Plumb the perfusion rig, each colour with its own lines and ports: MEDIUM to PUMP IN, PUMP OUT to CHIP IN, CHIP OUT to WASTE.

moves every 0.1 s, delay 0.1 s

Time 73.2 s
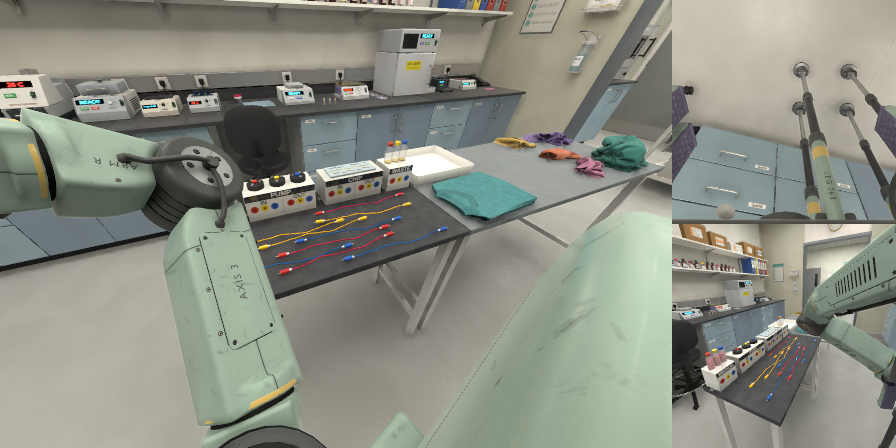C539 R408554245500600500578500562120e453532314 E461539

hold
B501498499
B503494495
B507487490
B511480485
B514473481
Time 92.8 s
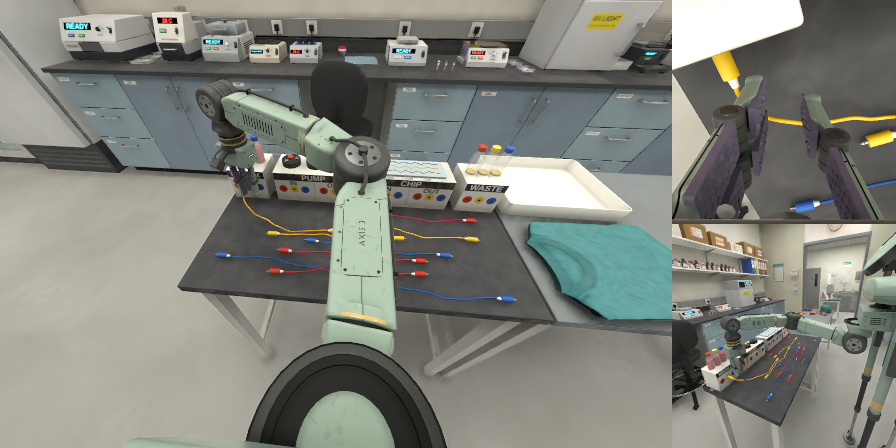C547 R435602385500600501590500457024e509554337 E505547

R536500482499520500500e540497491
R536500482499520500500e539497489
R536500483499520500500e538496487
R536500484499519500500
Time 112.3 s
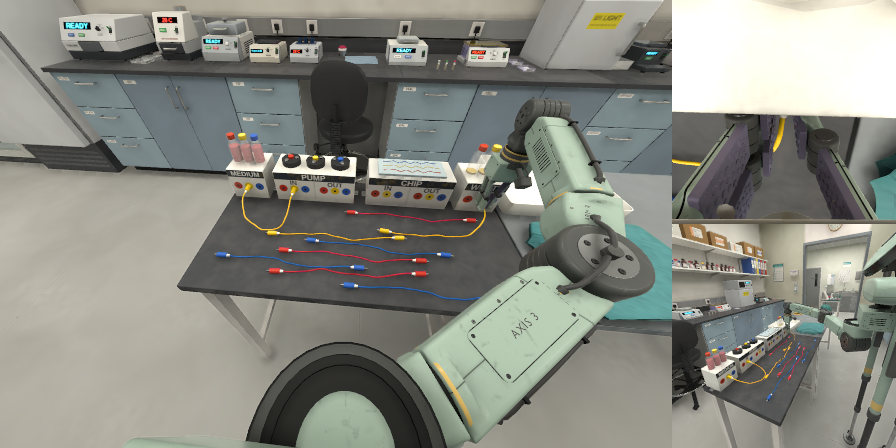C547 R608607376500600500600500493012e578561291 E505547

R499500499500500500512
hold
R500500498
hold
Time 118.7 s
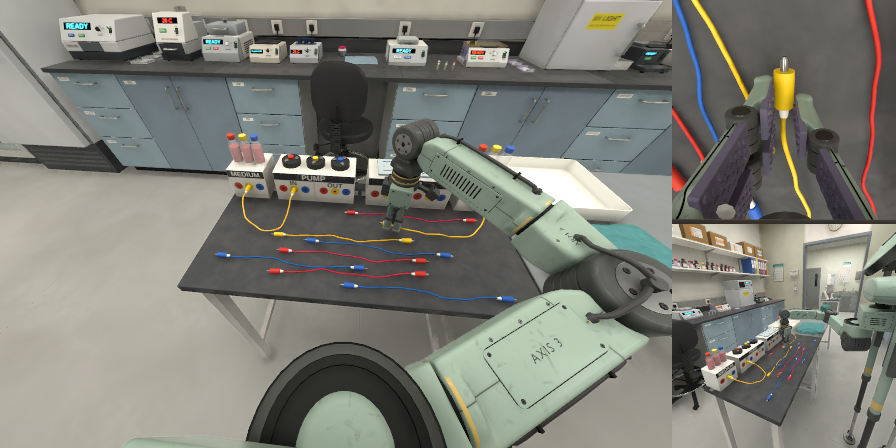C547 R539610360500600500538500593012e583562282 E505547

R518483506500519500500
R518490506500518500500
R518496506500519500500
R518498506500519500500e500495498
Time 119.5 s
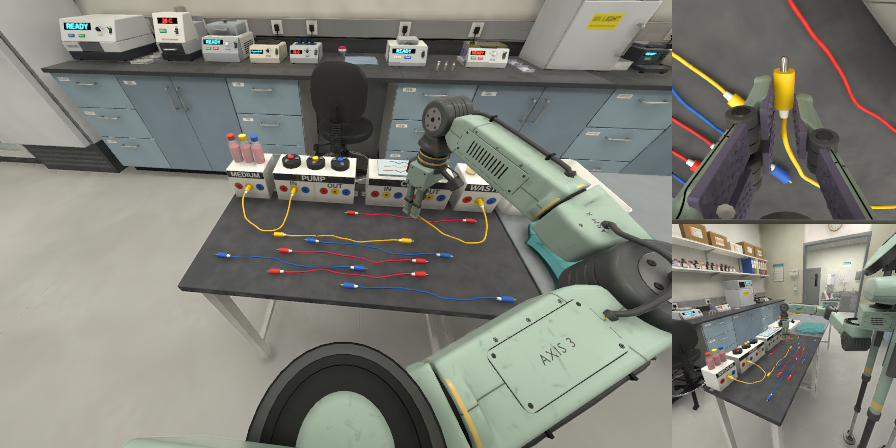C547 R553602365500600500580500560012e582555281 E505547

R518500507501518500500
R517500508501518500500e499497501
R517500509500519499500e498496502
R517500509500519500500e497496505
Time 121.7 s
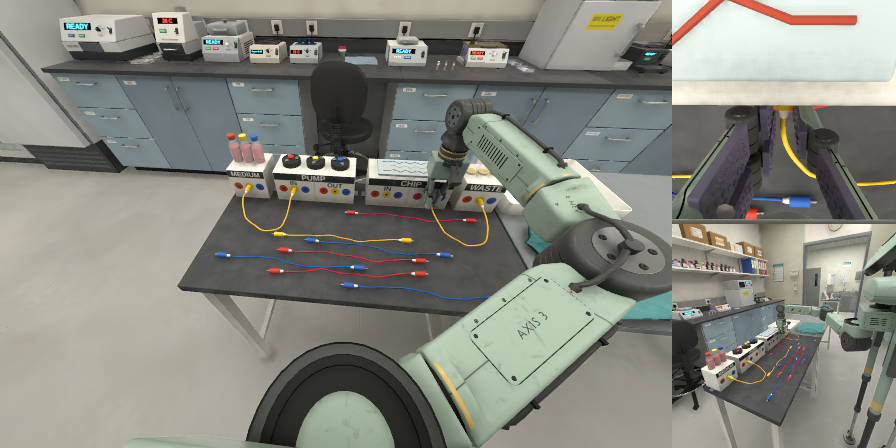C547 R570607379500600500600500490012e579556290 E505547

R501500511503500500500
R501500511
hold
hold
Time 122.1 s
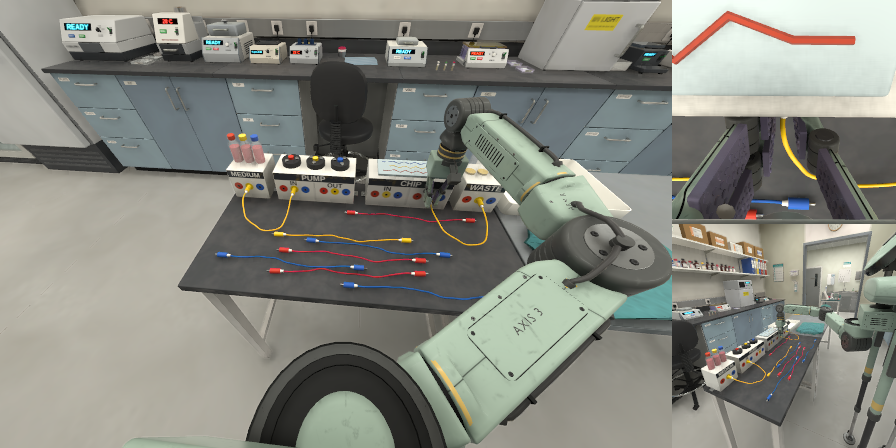C547 R570607380500600500600500491012e578556291 E505547

R501500507503501500500
R500500504502501500500
R500500501501501500500
R499500499
R499500498
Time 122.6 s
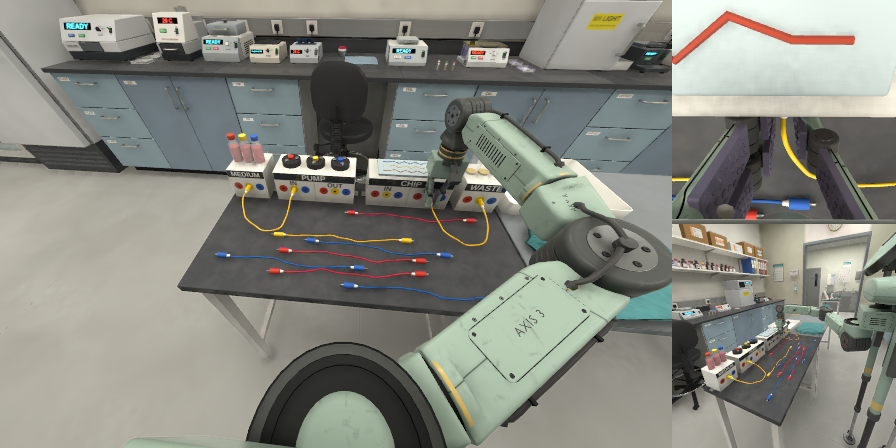C547 R570607380500600500600500490012e578556290 E505547

R499500498500500500500
hold
hold
R500500498499500500512
hold
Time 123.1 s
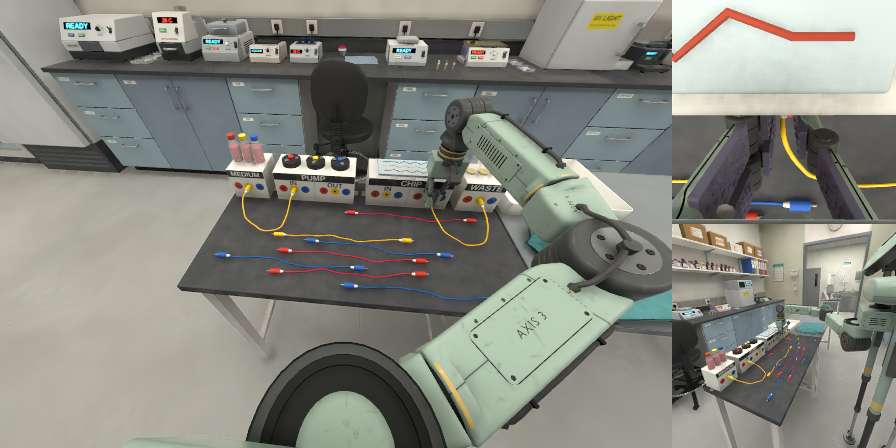C547 R570607380500600501600500490012e579556290 E505547

hold
hold
hold
hold
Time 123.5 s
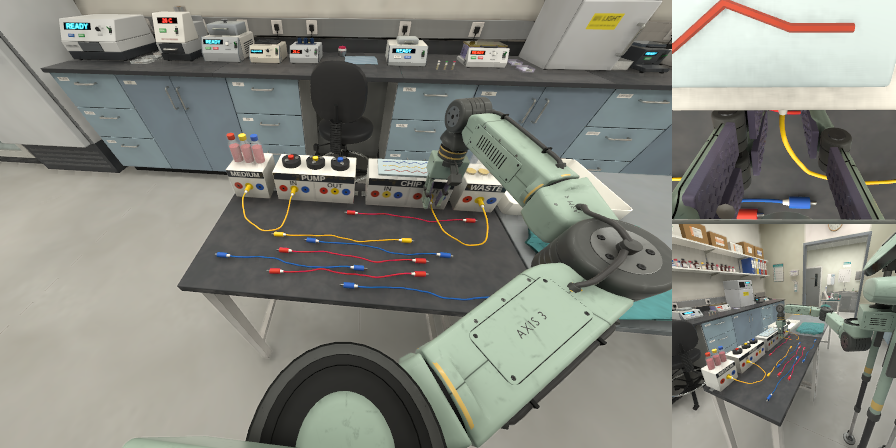C547 R570607379500600500599500490024e579556290 E505547

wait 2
R499495500500496500500
R497490499500491500500
R493487496500486500500
R487488494500482499500e500492497
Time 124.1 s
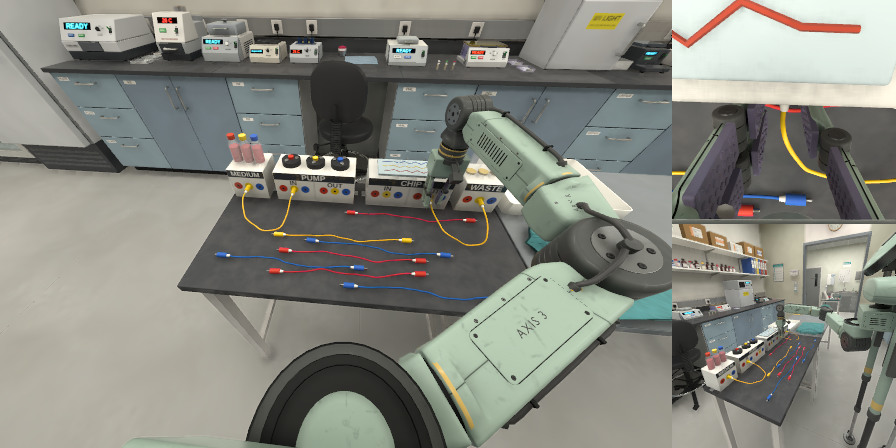C547 R570605379500600500600500496024e578556290 E505547

R479492494500480499500e500493496
R472496494500480499500e500496498
R469499496500480500500e499499502
R467500498500480500500
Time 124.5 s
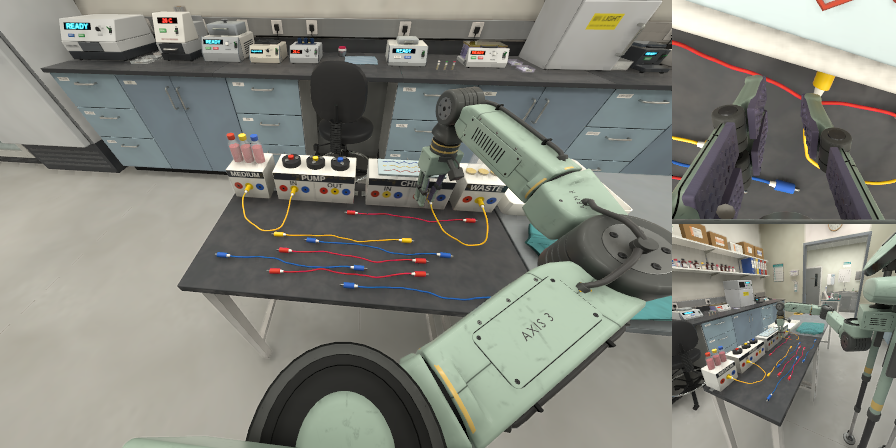C547 R562602377502600500597498522024e579553289 E505547

R467500499500481500500
R466500500500480500500
R466500501500480500500e494499510
R466500502500480499500
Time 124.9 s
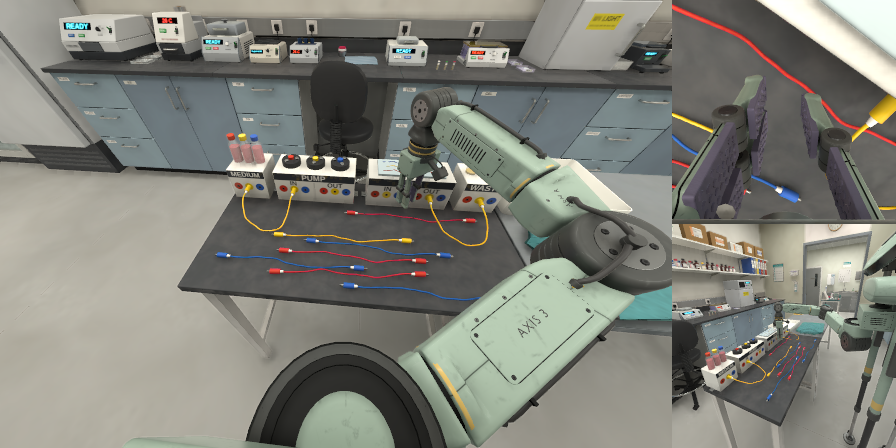C547 R548602376502600501587498549024e577554291 E505547

R466500503501480499500
R467500503501480500500
R466500503500480500500
R468500503500481500500e490499515
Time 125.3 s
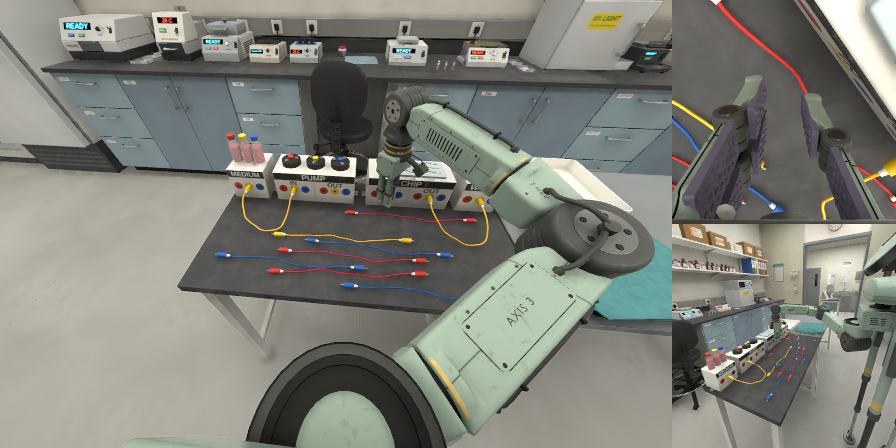C547 R534601377502600503569496572024e574554296 E505547

R467502504501480500500e490499514
R469505504501481500500e491502513
R473513503501481500500
R478521503500481500500
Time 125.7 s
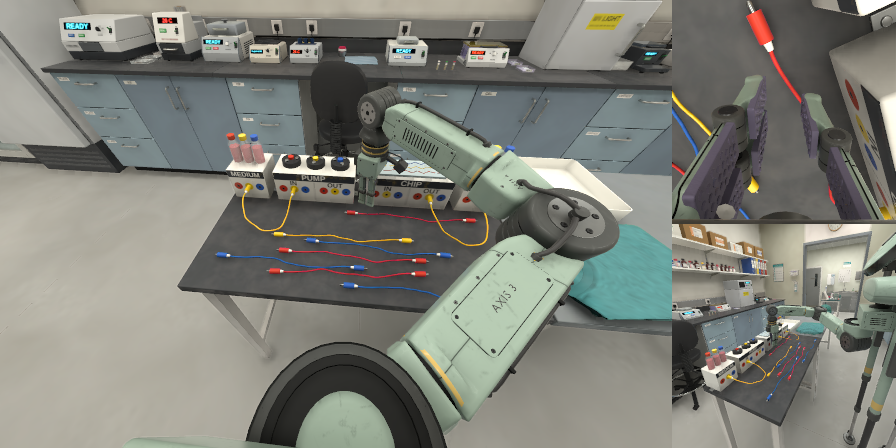C547 R521602378502600504547495588024e570554302 E505547

R485522502500484500500
R491516501501488500500
R496508500501494500500
hold
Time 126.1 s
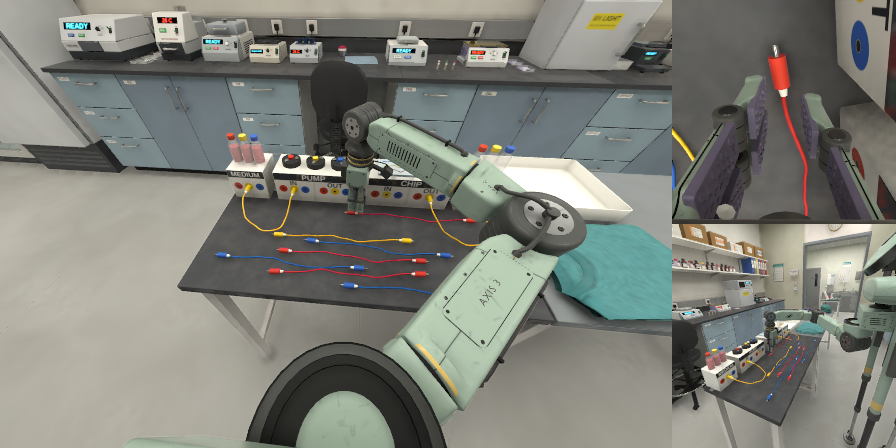C547 R514610379501600505525495597024e569560306 E505547

R500500500
hold
hold
hold
R500507501498495501500
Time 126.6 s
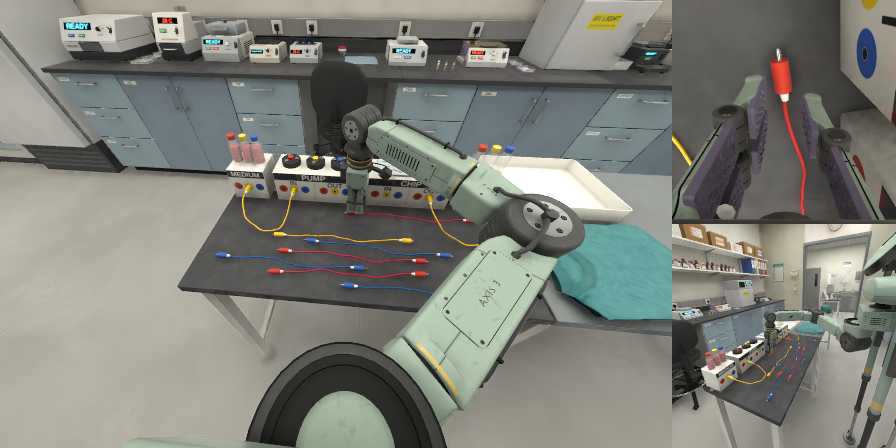C547 R513611379501600505523495597024e569560306 E505547

R501513501496491501500
R501517501496490501500e498507504
R500514501497492500500
R500509500
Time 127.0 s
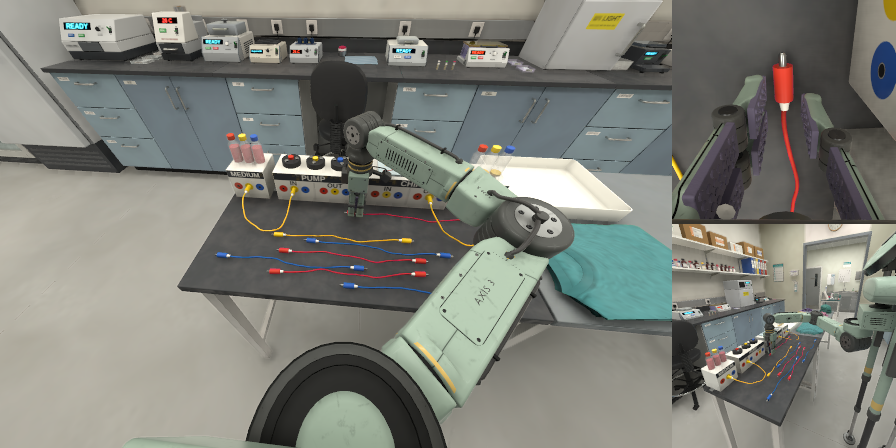C547 R514616380500600501512499599024e568563307 E505547

R500505500
R501502500500500500500
hold
hold
R500500500500500500475
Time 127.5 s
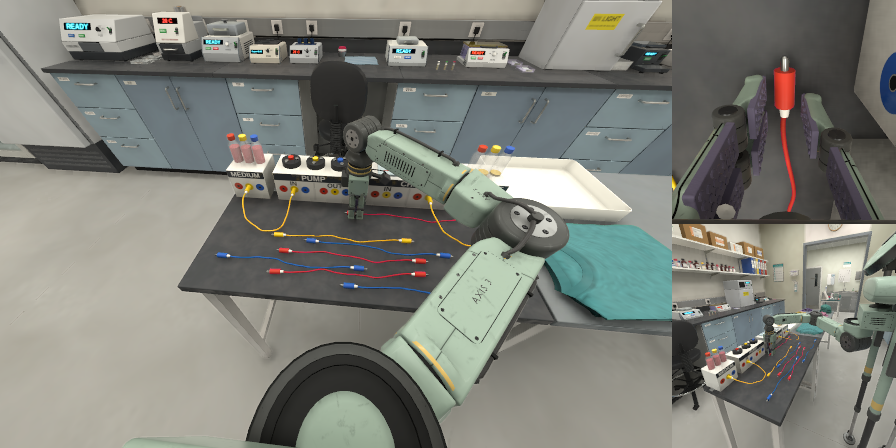C547 R514618380500600500510500600024e568564308 E505547

hold
hold
hold
hold
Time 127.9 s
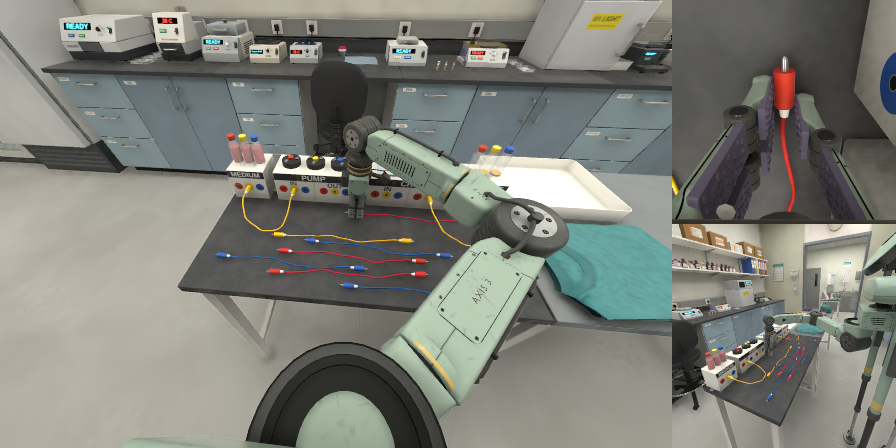C547 R514618380500600500510500600013e568564308 E505547

hold
hold
hold
hold
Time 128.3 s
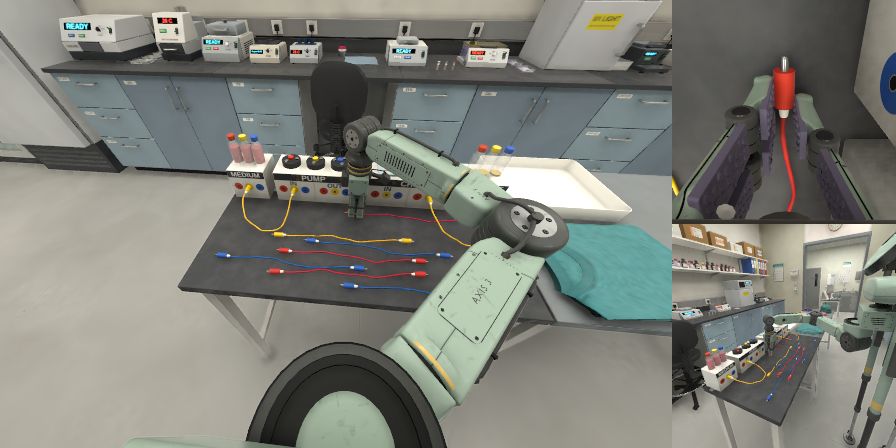C547 R514618380500600500510500600012e568564308 E505547

hold
R499494500500504500500
R497487500500508500500
R489478501500513500500
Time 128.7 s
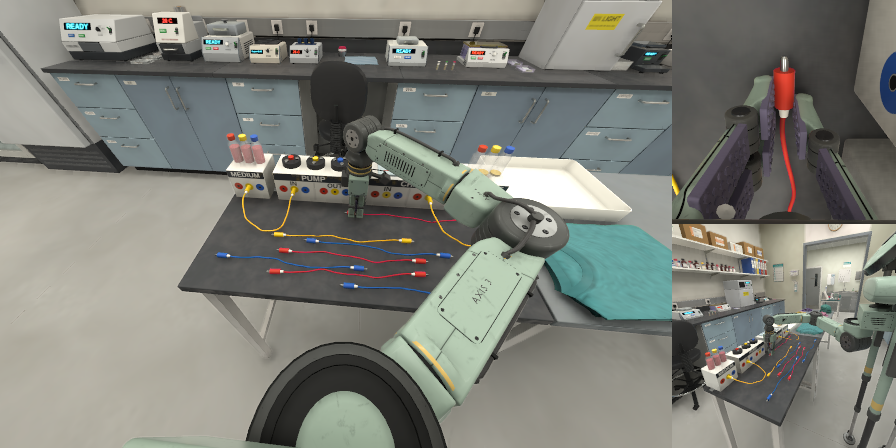C547 R514617380500600500512500599012e568563308 E505547

R480473502500518500500
R468473502500520500500e482480514
R458477502500520500500e476481519
R451483503500520500500e472485522
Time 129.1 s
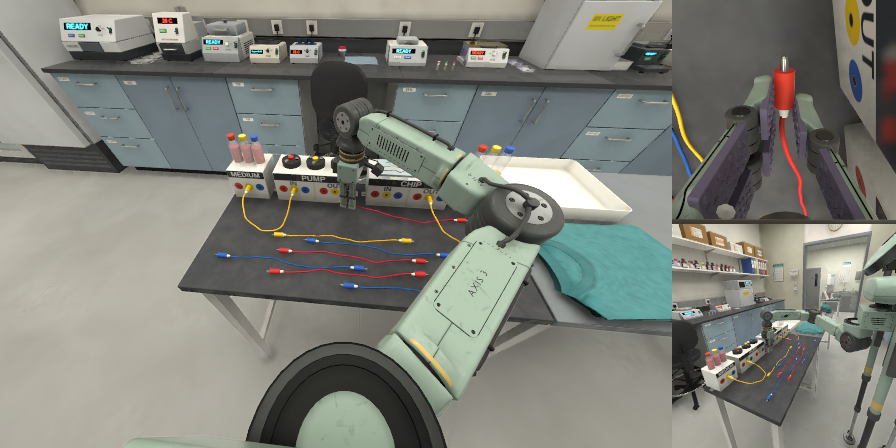C547 R506607380500600500534500594012e563557311 E505547

R449490503500520500500e469488523
R448496503500520500500
R447498503500521500500
R449500503500521501500e466495520
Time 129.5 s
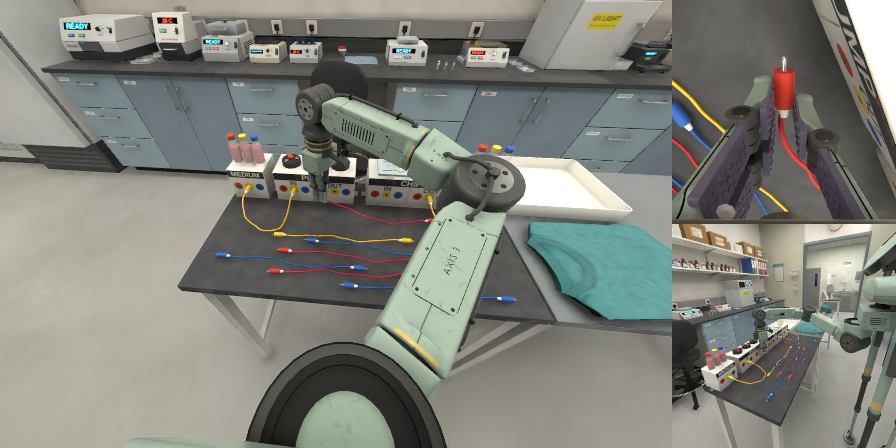C547 R485602381500600500560500580012e551552321 E505547

R449500503501520501500e465494518
R449500503501520500500e463495517
R449500503500520500500e460497517
R448500504500521501500e457498516
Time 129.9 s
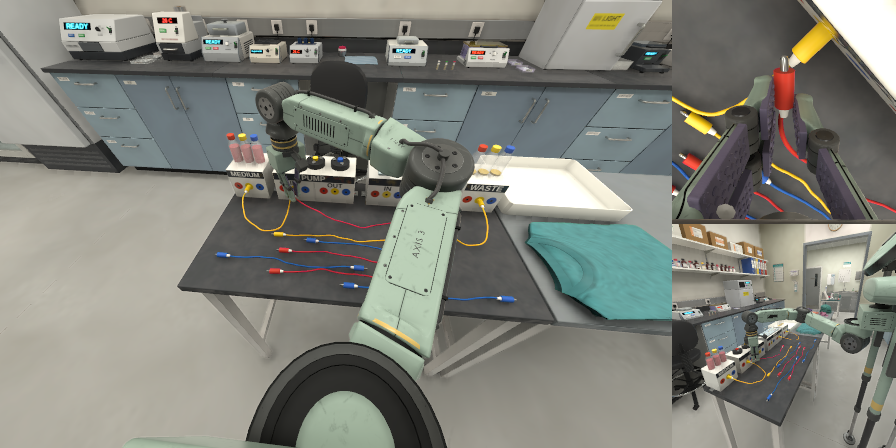C547 R464602383500600500580500560012e536550329 E505547

R449500505501520501500e457498513
R449500505501520500500e455499511
R449500505501520500500e453499509
R451501506501520500500e453501506
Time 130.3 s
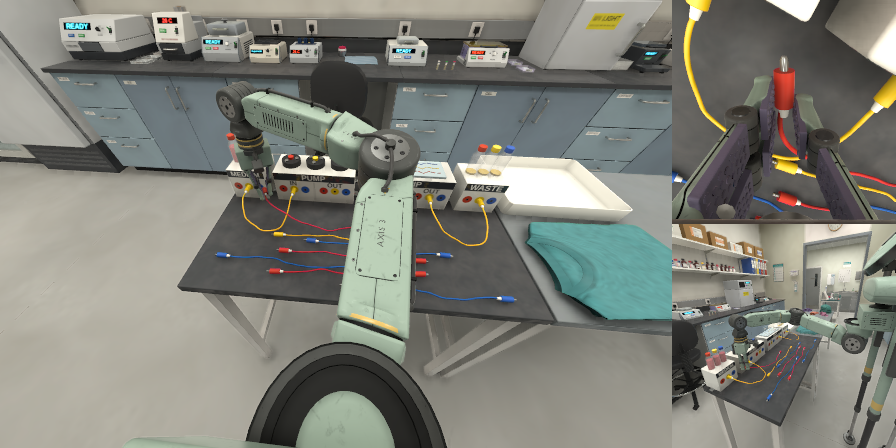C547 R442602385500600500594500534012e517549334 E505547

R452502508501520501500e452503504
R459507508500520500500e456506502
R467511508500519500500e464507500
R479512508501514500500
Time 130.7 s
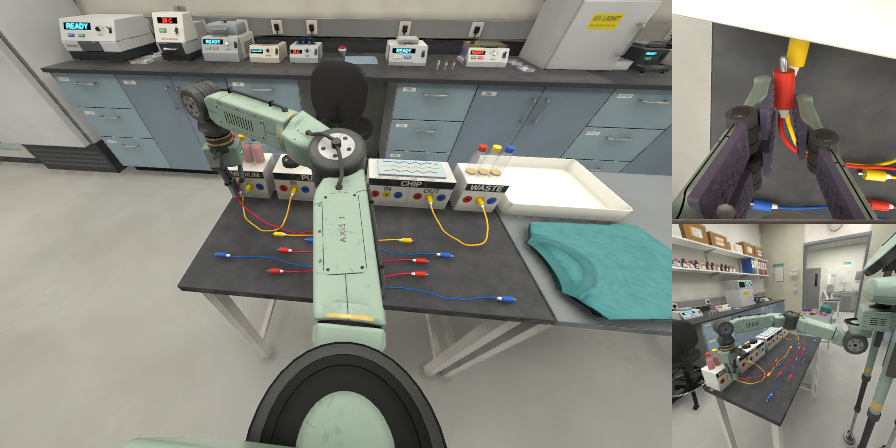C547 R423603387500600499600500506012e497550336 E505547

R489509507501509501500
R496505504
hold
R500500500
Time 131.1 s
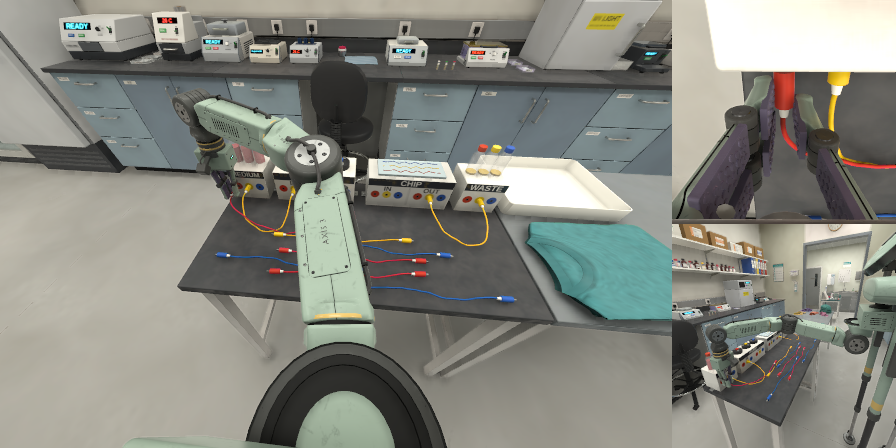C547 R417607390500600500600500491012e489553336 E505547

hold
R500500501
R501500504
R501500507
R501500509501500500500
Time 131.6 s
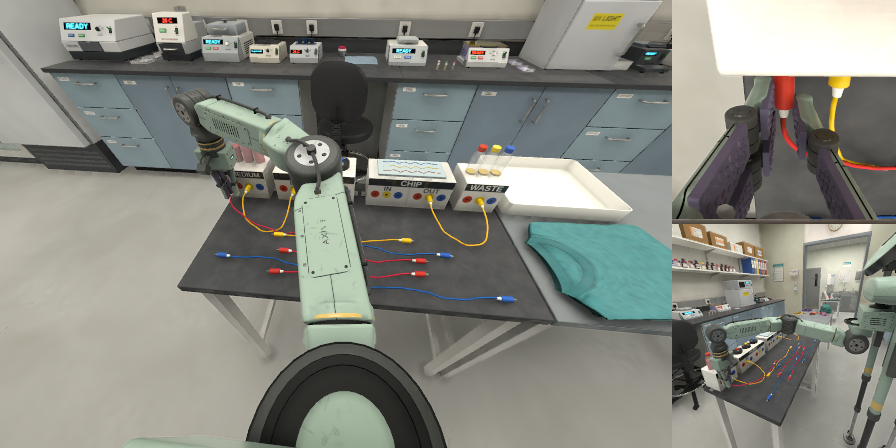C547 R417607391500600500600500491012e489553336 E505547

R500500509
R501500510502500500500
R501500513503501500500
R501500515504500500500
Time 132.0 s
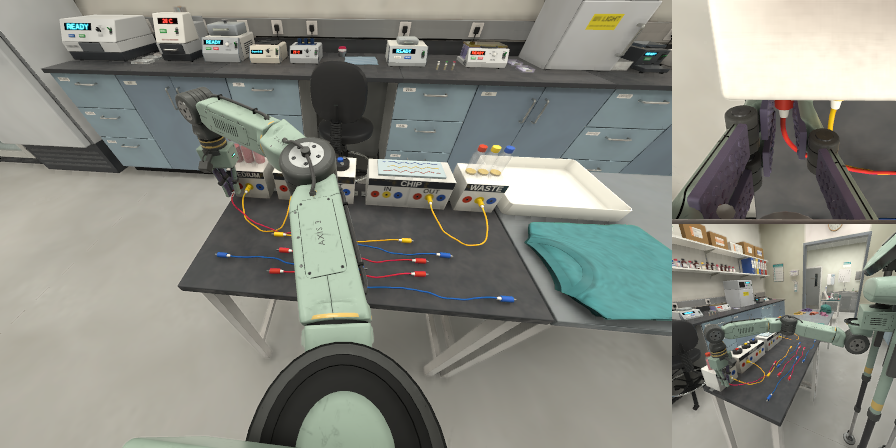C547 R417607393500600500600500491012e487554337 E505547

R501500515504500500500
R501500511
hold
hold
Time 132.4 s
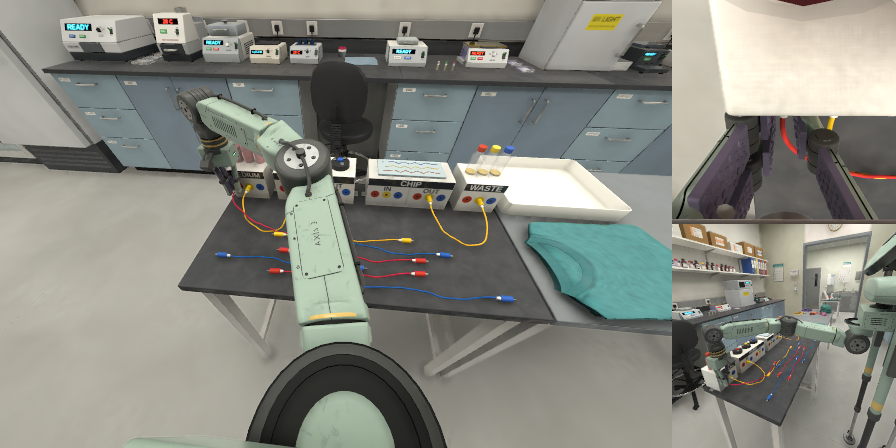C547 R417607395501600500600499491012e485555337 E505547

R501500507503500501500
R500500504502501501500
R500500501501501501500
R500500499
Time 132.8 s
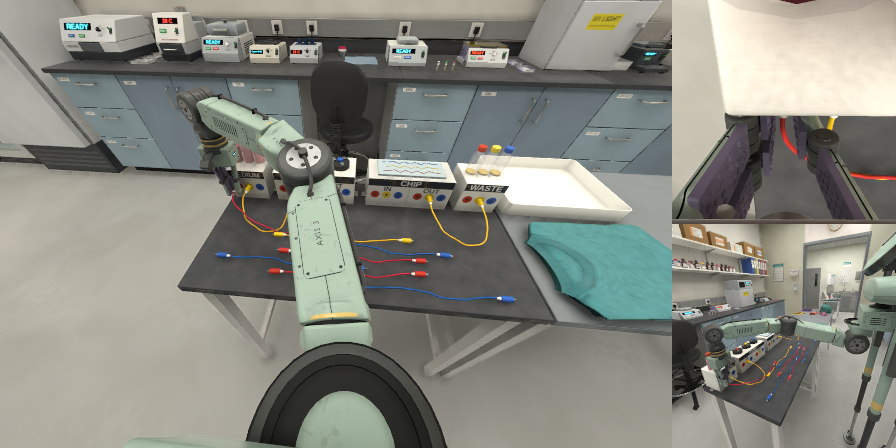C547 R417607394500600500600500491012e486554336 E505547

R500500498500500500500
hold
hold
R500500499499500500512
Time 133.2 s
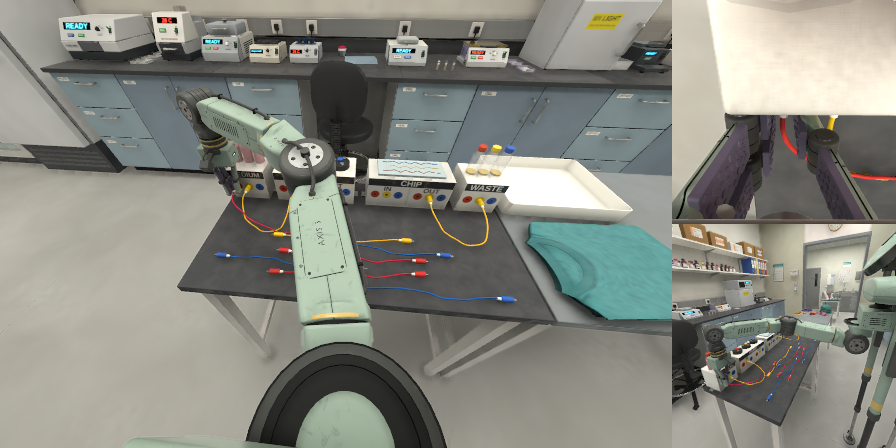C547 R417607394500600501600500491012e487554336 E505547

hold
hold
hold
hold
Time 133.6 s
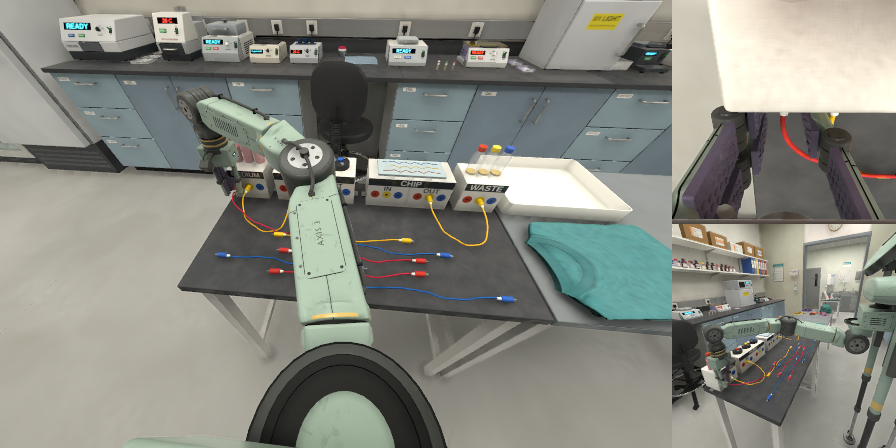C547 R417607394500600500600500491024e486554336 E505547

hold
R501495499500504500500
R502490497500508500500
R506487493500513500500e510488499
R511488488500517500500
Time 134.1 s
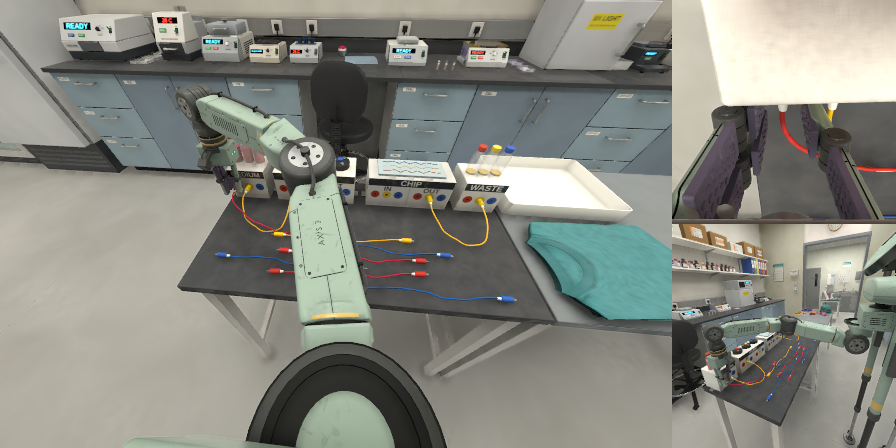C547 R417605393500600500599500485024e487553336 E505547

R519492484500519500500
R526496481500519500500
R531498480500519500500
R532499480500519500500e543489494
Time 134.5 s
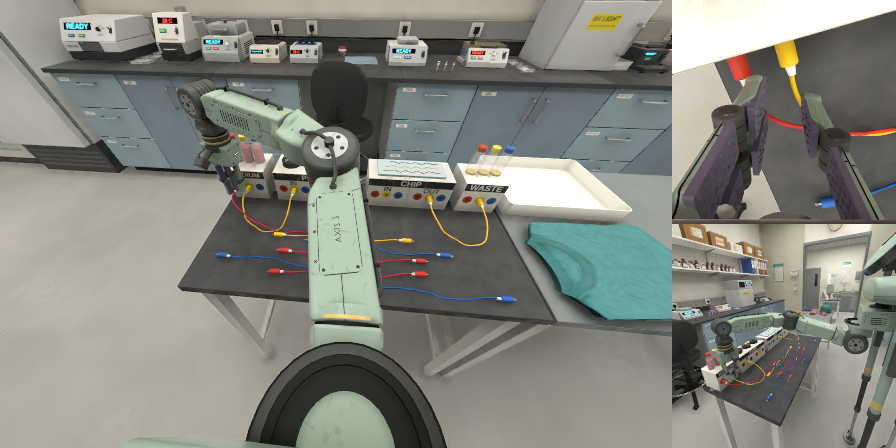C547 R425602387500600500592500461024e499549336 E505547

R533500481499519500500e539487492
R534500483499519500500
R535500483499519500500
R534500484499518500500
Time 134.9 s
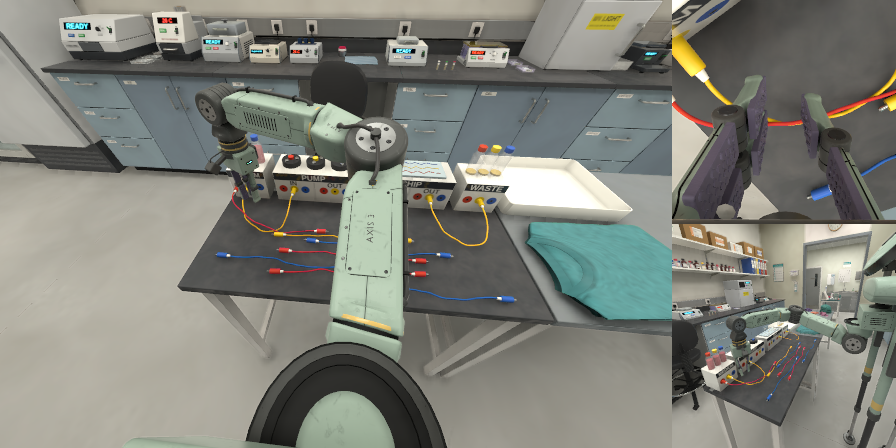C547 R438602379500600501578501437024e516544333 E505547

R533500484499518500500e536503490
R534500484499519500500e536505489
R534500485499519500500
R535500486499519499500
